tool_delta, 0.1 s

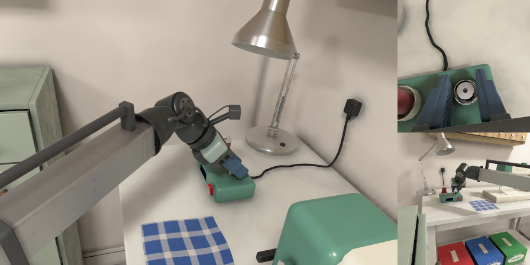R 123 403 582, 70 69 19, 27 0 -96, 31. Camera 1336, 4 48 88, 100 -8 0

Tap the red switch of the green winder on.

R503500488
